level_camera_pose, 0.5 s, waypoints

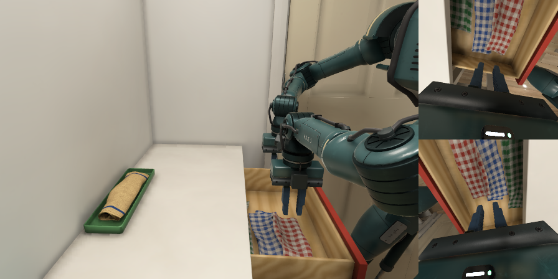R 214 376 793, -1 100 1, -100 -1 10, 21. L 200 378 592, 0 100 0, 100 0 -9, 21. Base. Camera 1208, 0 32 95, 100 0 0
R553594448499600501400499510021 L550595398500600500600500491021 B500500500

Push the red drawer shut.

R554594448 B463500500
